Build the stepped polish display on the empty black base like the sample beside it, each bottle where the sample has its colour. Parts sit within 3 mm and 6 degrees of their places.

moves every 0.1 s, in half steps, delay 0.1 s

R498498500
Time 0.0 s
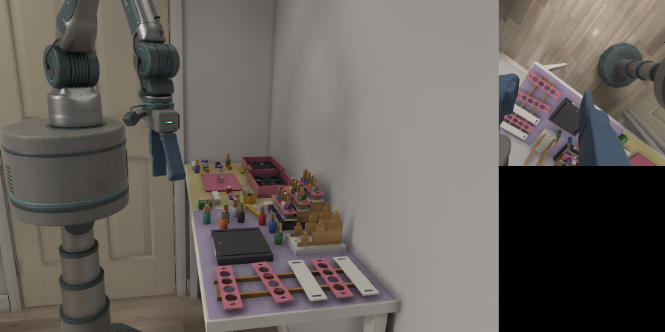C515 R448564464500600500443500582090e407422503

B500496500
B499486500
B498472500
R500500496 B497458499
B496448499
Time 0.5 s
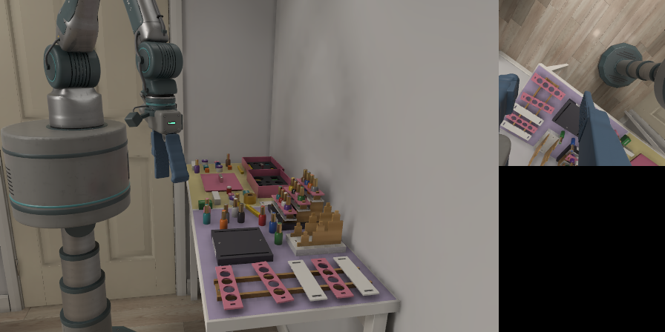C515 R451564458500600500443500582090e410423498

B496442499
B496440500
B496442499
B496447499
B497457499
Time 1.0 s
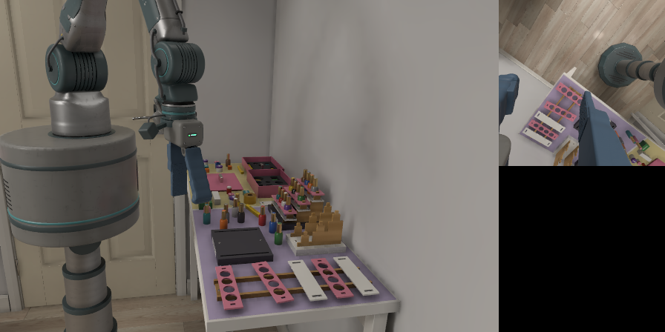C515 R466564432499600500444499583090e424423473

B498470500
B499485500
hold
hold
hold
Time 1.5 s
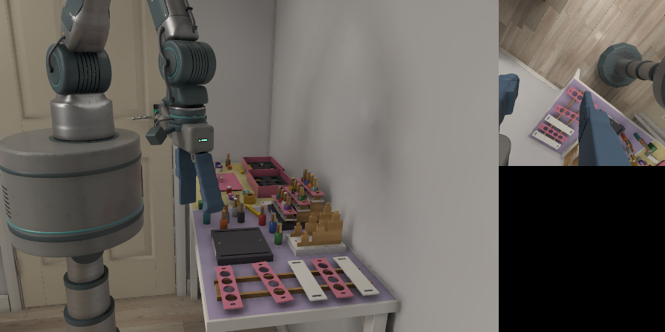C515 R471564423500600500444499583090e430422462

hold
hold
hold
hold
hold
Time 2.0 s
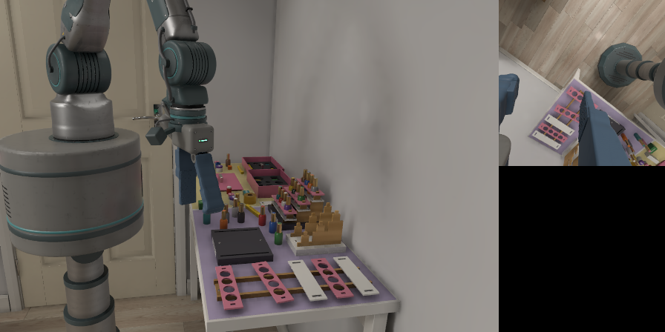C515 R471564423500600500444499583090e431423462

hold
Re498504500
Re496508504
Re492510507
R498494500e490510507
Re491512509
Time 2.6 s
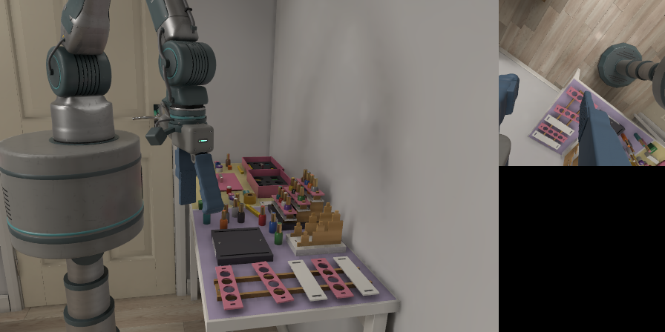C515 R471564423500600500444499583090e430424462

Re489516511
Re487520511
Re485520513
Re485522513
Re483524515
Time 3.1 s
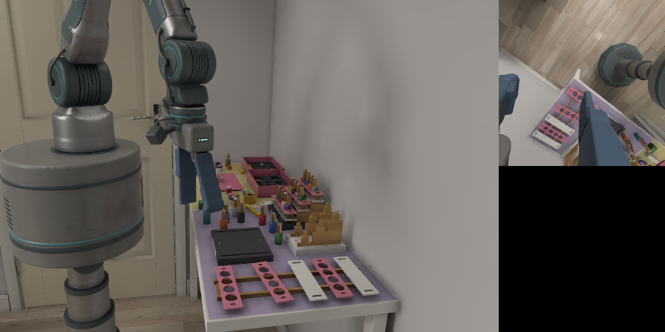C515 R471564423500600500444500583090e426427466

Re481528517
Re481530517
Re481530517
Re481530517
Re481532517
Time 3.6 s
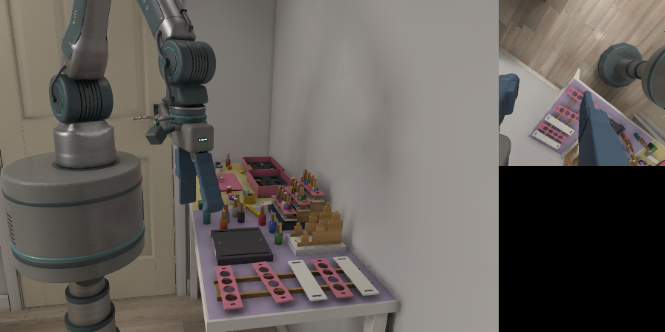C515 R471564423500600500444500583090e420435471

Re481534515
Re483534515
Re483534515
Re483534515
R496498500e485536513
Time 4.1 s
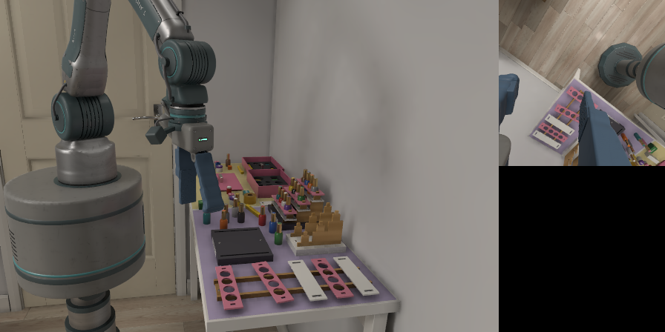C515 R471564423500600500443500583090e416442475

Re485536513
Re485536513
Re487538513
Re487538513
Re489538511
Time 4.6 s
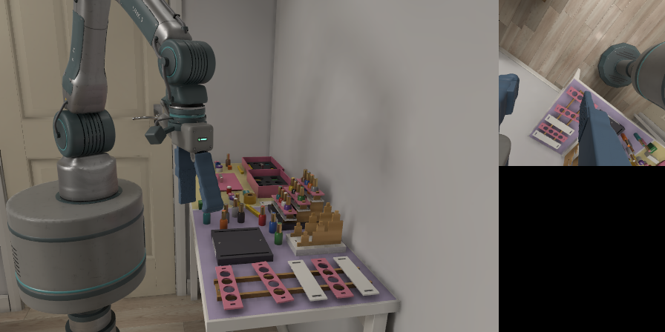C515 R471564423500600500443500582090e412451479

Re489538511
Re489538511
Re491538509
Re492532507
R498500502e494528504
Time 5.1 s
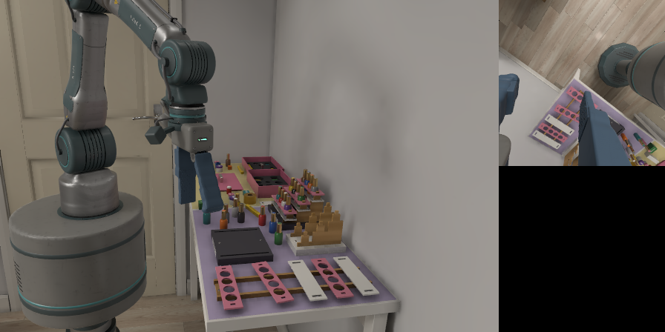C515 R471564423500600500443500582090e408461482

Re496522504
Re498518502
Re498514502
hold
Re500508500
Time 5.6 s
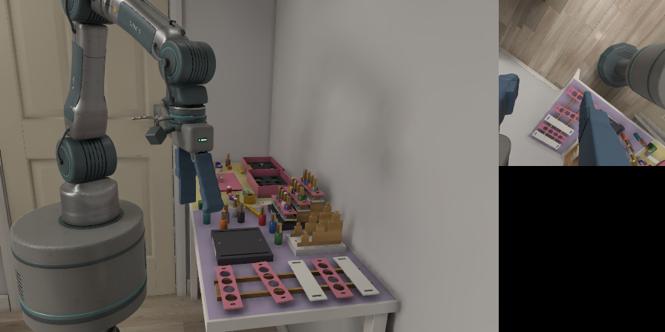C515 R471564423500600500443500582090e407467484

hold
hold
hold
R507492512500502500460
R522488524500504500460
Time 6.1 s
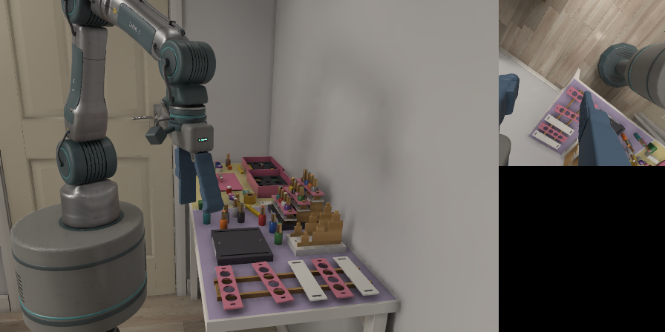C515 R471564423500600500443500582090e407467484

R546490547500506500460
R563496563500510500460
R576498574500512500464
R578498578500512498500
R580498580500510498500
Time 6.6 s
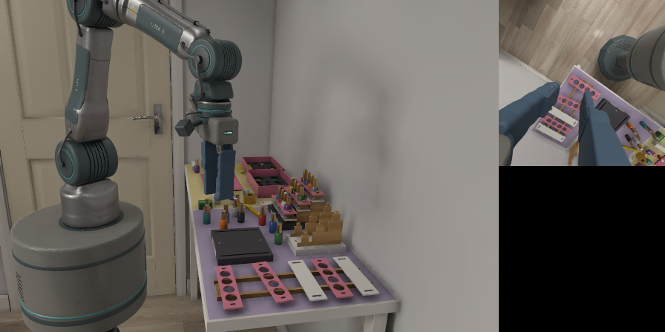C515 R484563435499600500449500586028e411468486

R581498582502510498500
R581498582502512498500
R580498580502512498500
R580500580502512498500
R580502580502510498500
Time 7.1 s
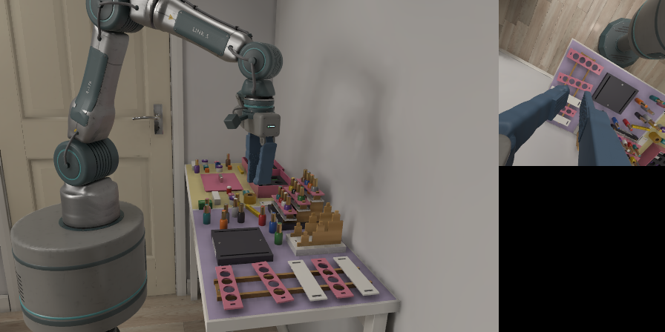C515 R505563455499600500458500591022e421470489

R580506580502510498500
R580508580500512498500
R578514578500512498500
R578518578502512498500
R576526576502510498500
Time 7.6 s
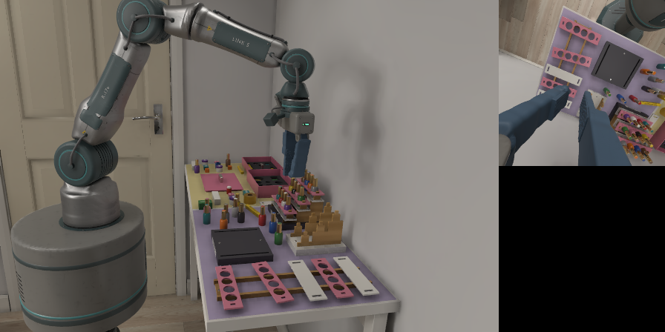C515 R529565478499600499469500595022e440478494

R576536574502510498500
R572548573502508498500
R565560565502506498500
R552572552500504498500
R539578539500504498500
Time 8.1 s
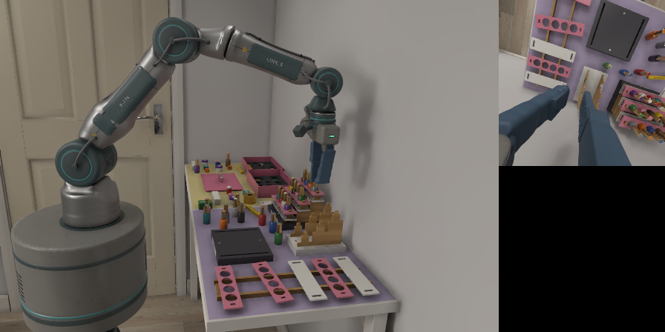C515 R548578496499600500476500597022e457491500

R524572524
R511560513502502498500
R502542506502502498500
R498526502
hold
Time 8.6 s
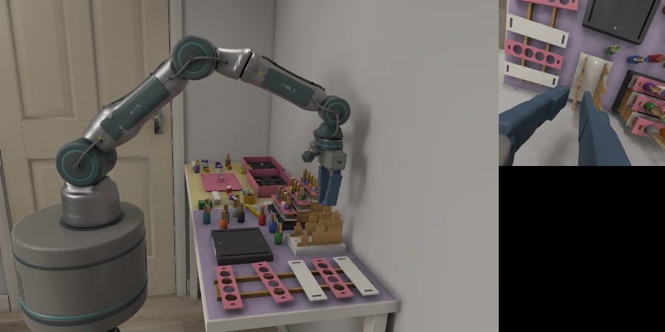C515 R553593500499600500479500598022e463496501

R496500500
hold
R498498500
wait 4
R496496500
R494494500
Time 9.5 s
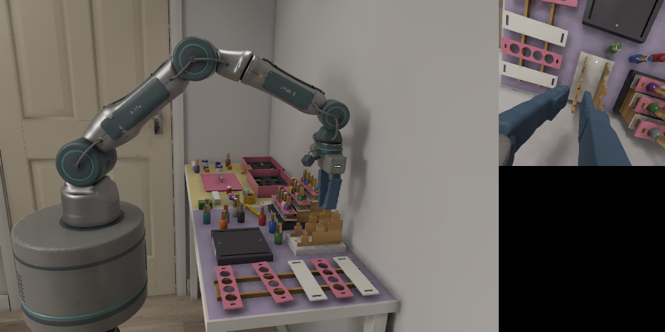C515 R553595500500600500479500598022e463497501

hold
hold
hold
R496520500
R494544500
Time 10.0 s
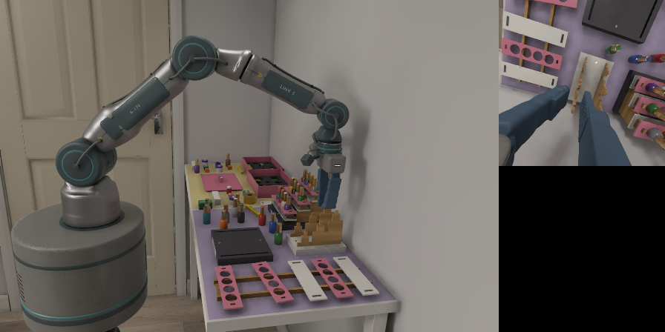C515 R552594500500600500479500598022e463496501

R494570500498500500500
R496578500
R496574500
R498558498
R498536494
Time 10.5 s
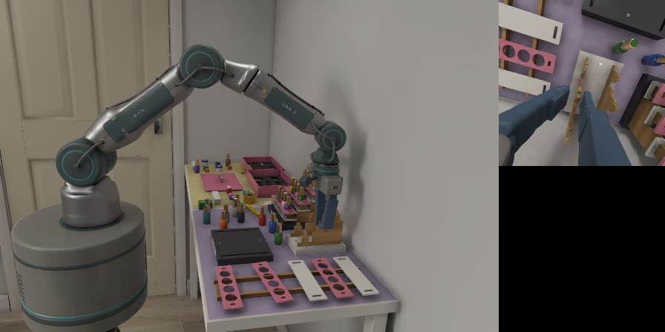C515 R552611500499600500479500598022e467502501

R499522492
hold
hold
hold
R496498500500500500478
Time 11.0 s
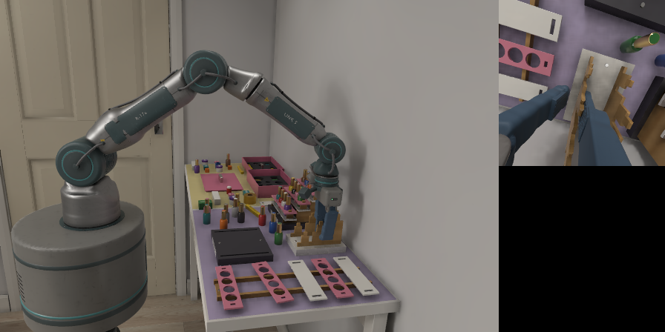C515 R552617499500600500479500598022e469504501

hold
hold
R498496500
hold
hold
hold
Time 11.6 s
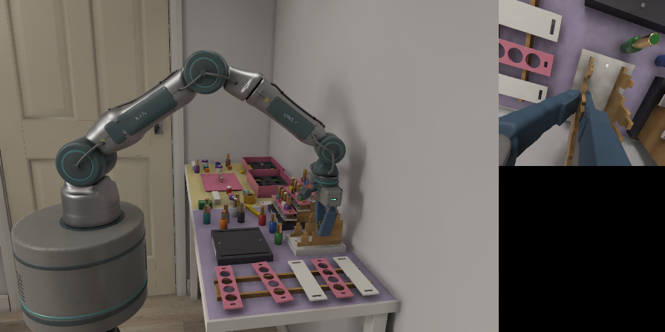C515 R552617499500600500478500598004e469504501

hold
R496480502
R496466502
R498462502
R496470500
R492464497
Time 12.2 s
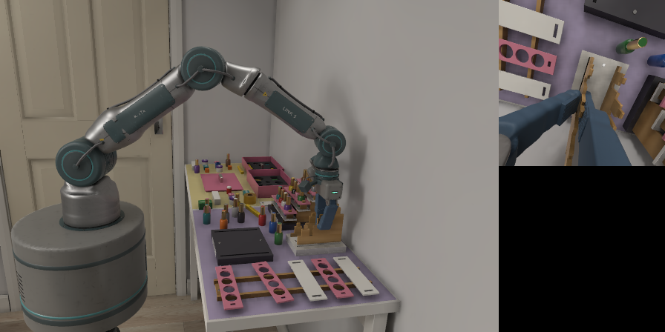C515 R552611499500600500478500598004e467502501

R479452494
R453442486
R426446478
R408460471
R399478468
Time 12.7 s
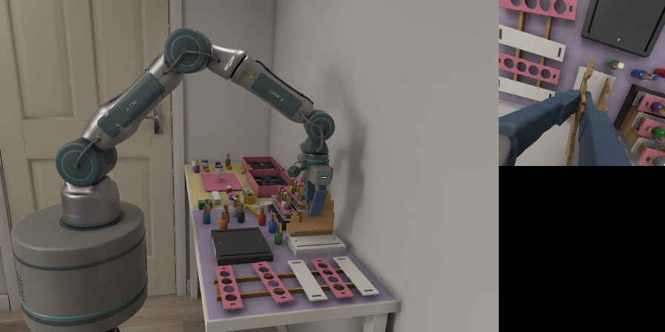C515 R541600496500600500479500598004e459492500

R393490466
R393496466
R393502468
R397508468
R406520471
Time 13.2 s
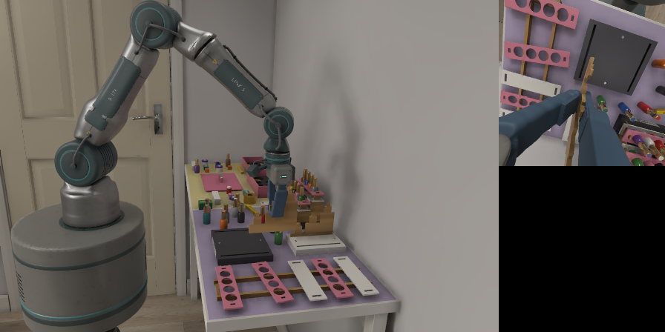C515 R515599487500600500478500598004e440478496

R418532474
R442542482
R465544489
R484534495
R492520499
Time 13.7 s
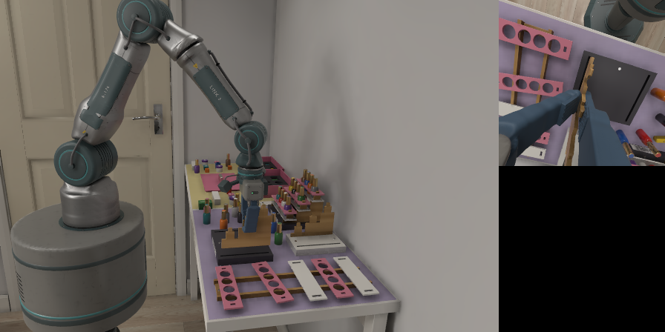C515 R500609482500600500479500598004e434475494

R498506500
hold
R498498500
hold
hold
hold
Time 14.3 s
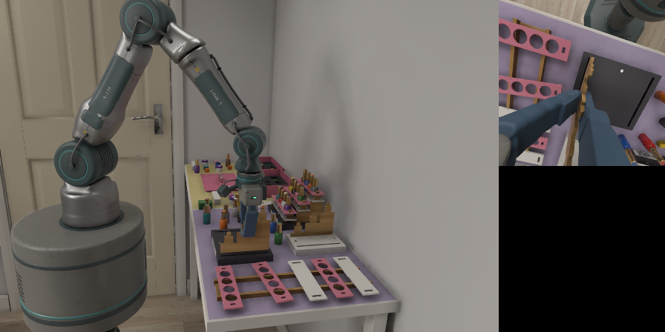C515 R499611482500600500479500598004e436476494

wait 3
R498502500500500498500
R498506498
R498510498
R498514500
R498520500
R498522502
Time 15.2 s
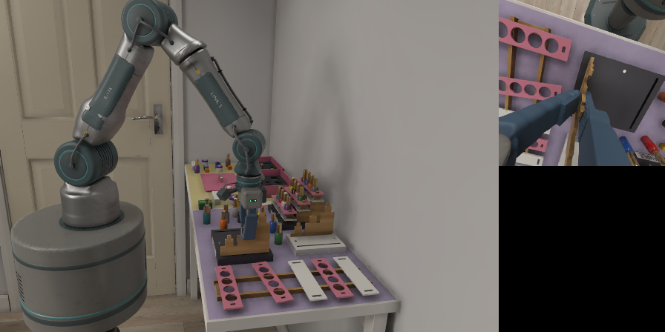C515 R500614482500600500479500598004e438477493

R498516500
hold
R496498500
hold
R496498500500500498510
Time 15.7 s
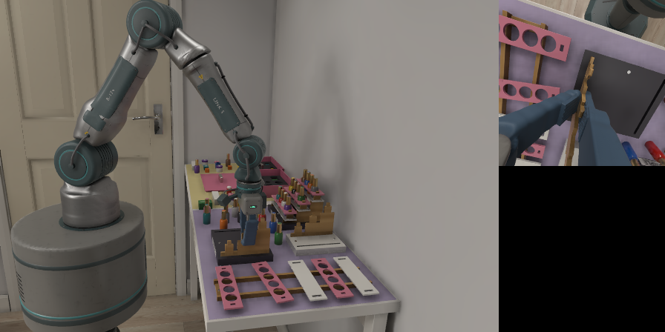C515 R500617482500600499479501598004e440479493

R498498502
hold
hold
hold
hold
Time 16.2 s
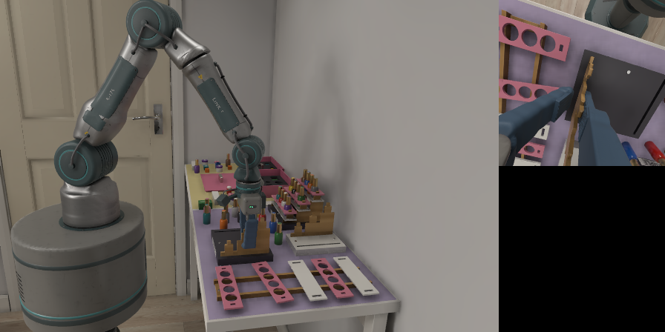C515 R500617482501600499479501598016e440478493

R496472500
R496446502
R498414504
R502398506
R523400518
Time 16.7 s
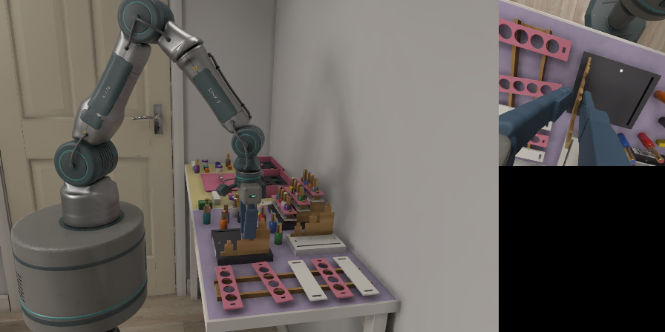C515 R499605483501600499479501598016e430473495

R549418532500500502506
R574450550
R589474559
R595490565
R597496565
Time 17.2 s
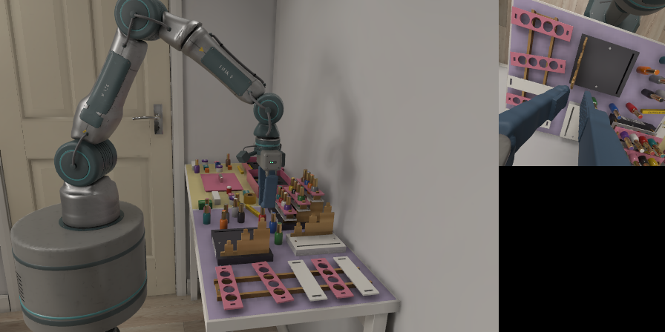C515 R513591492500600499479501598022e433475498

R597498565502502498500
R597498565
R593498561502500498500
R585498558
R568504547
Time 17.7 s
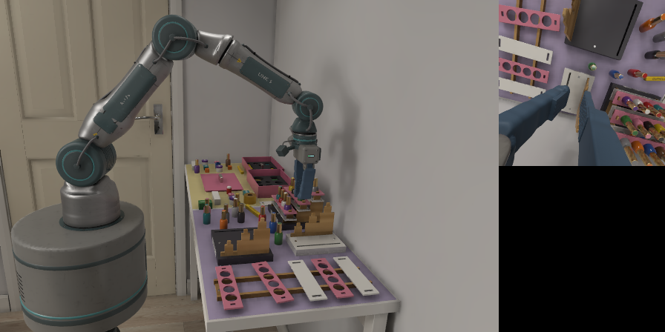C515 R539590508500600500479500598022e452486504

R549510536
R528514520
R511514507
R500508500
hold
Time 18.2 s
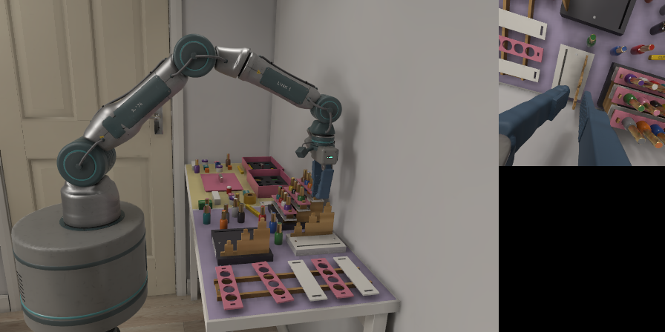C515 R551593515500600500479500598022e461495508

hold
hold
hold
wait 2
R498520502
R498544502
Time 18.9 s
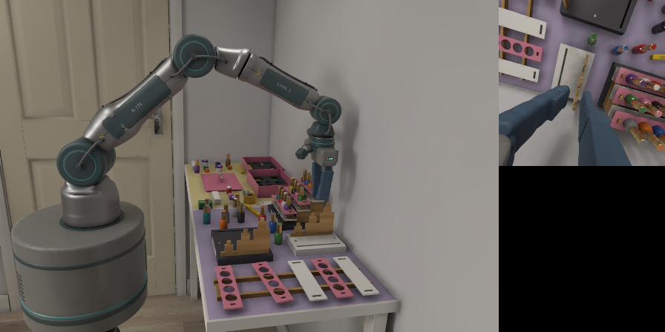C515 R551594515501600500479500598022e461495508

R498568502
R500574500500498500500
R498570500
R498556498
R498534496
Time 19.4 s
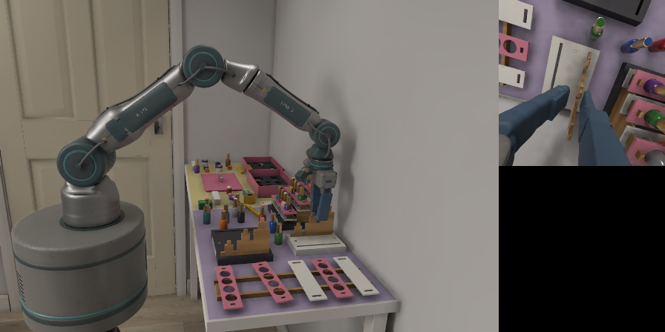C515 R551612515500600500478500598022e466501508

R500518494
R500510494498502500478
R498508494
hold
hold
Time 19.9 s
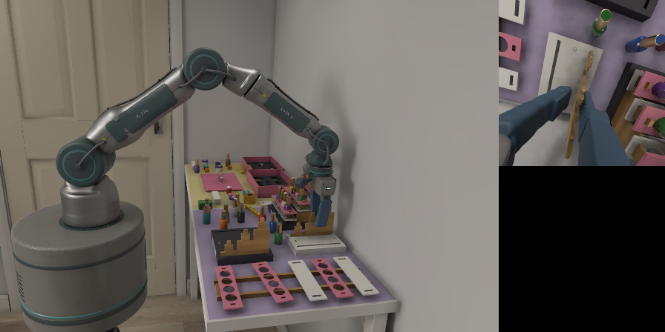C515 R551615515501600502478498597010e468503508

hold
hold
R498504500496502502500
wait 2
R496488500
R496472500
R498464500
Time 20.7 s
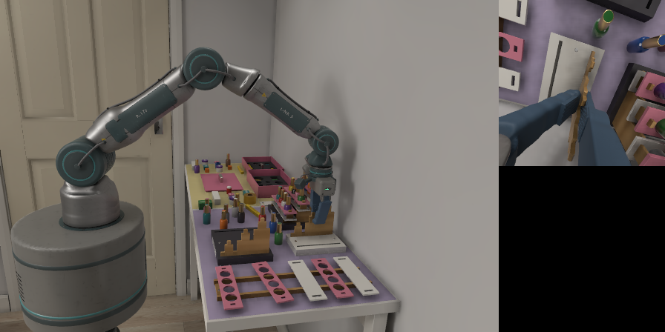C515 R551614514501600501478499598004e468503508

R496464500
R492454501
R484438501
R460436501
R436448503
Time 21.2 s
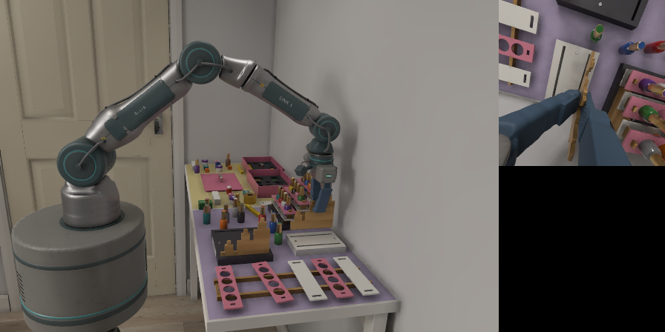C515 R550604514500600500479500598004e464498508

R410470505
R392488508
R382498509
R382498507
R382500507
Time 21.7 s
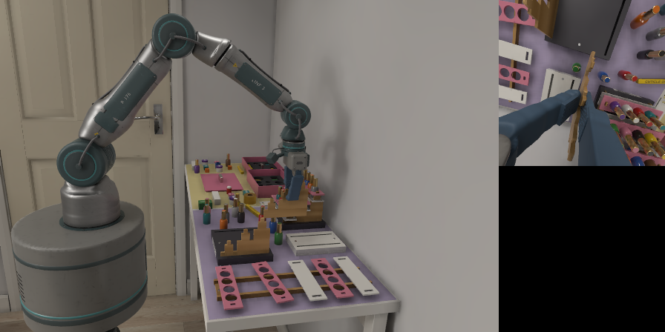C515 R528598516501600500479500598004e446482508

R382506507
R390518506
R402530505
R430542503
R456546503
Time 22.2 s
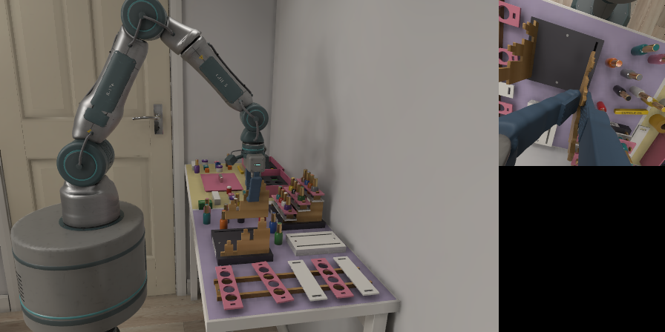C515 R500601518501600500479500598004e429473508

R478538502
R490524501
R496508500
hold
hold
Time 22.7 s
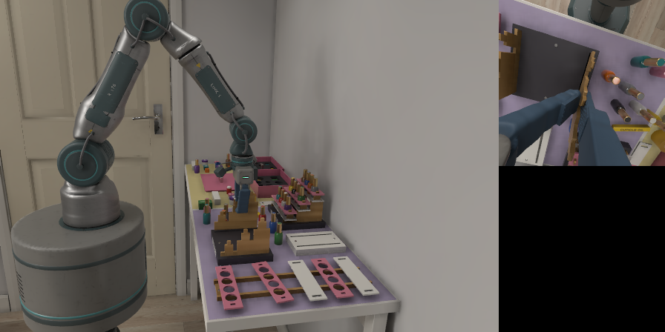C515 R494610518500600500479500598004e431474508

hold
R498500500
R500502498500500498500
R500506498
R498512500
R496520500
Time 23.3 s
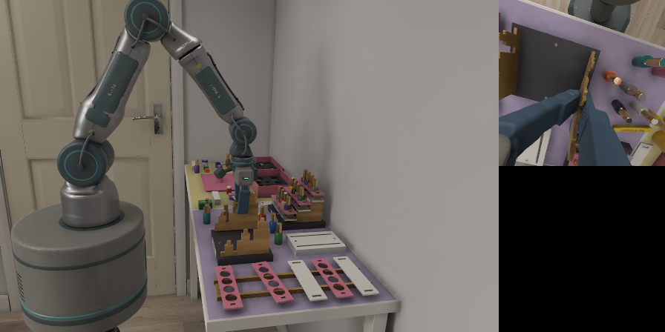C515 R494611518501600500479500598004e432474508

R496524500
R498516500
hold
hold
R498500502500500500510
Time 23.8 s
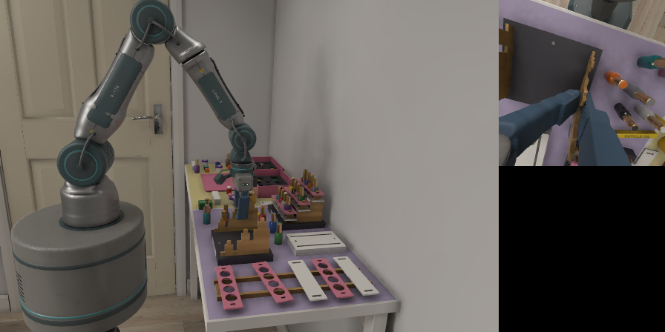C515 R494615518501600500479500598004e435476509

hold
hold
R498498500
hold
hold
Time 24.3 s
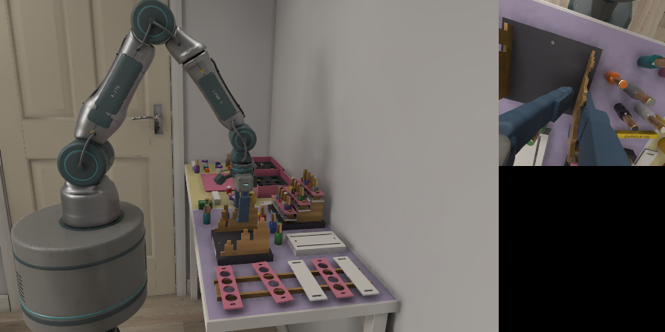C515 R494615518501600500479500598016e435476509

hold
hold
hold
R496474502
R496452504
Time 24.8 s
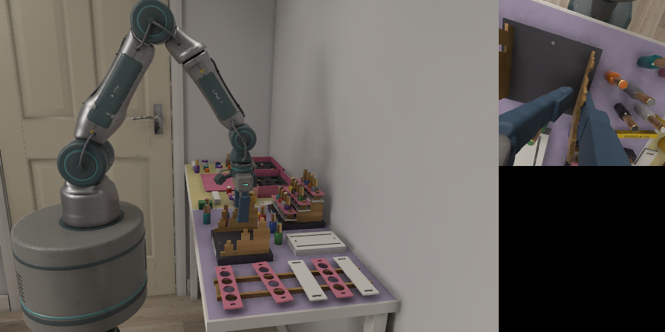C515 R494615518501600500479500598016e435476509

R496434502
R496436500
R498448500
R498462502
R500466506
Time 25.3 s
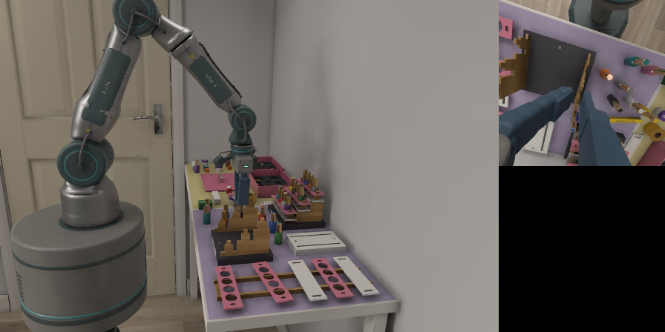C515 R494600518501600500479500598016e424471507

R505464516496500498500
R517470545494500498500
R534480574492500499523
R543490593490500499500
R546496601490500497500
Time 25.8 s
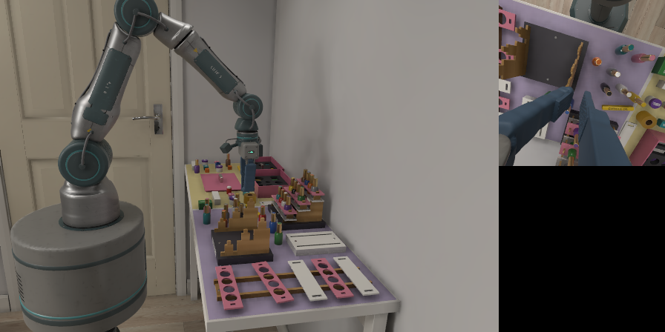C515 R500594531502600494479506598028e427472513

R544496603490500497500
R544496603490500497500
R546498603490500497500
R546498603490500497500
R546498601492500497500
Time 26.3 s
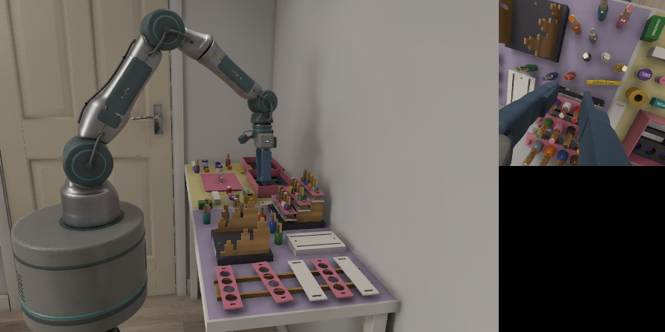C515 R512594555504599485479516597039e436479526

R546500601492500497500
R546508599490500497500
R546520599490500497500
R543540591492500497500
R536560577494500496500
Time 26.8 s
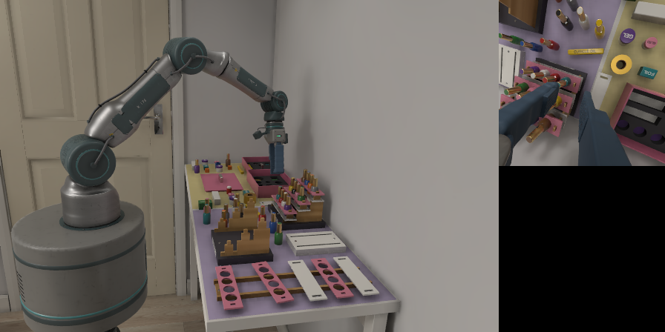C515 R524597581505597475480526595039e448495544

R527578558494498498500
R517584539496498498500
R510578519
R505564508500500498500
R502542500
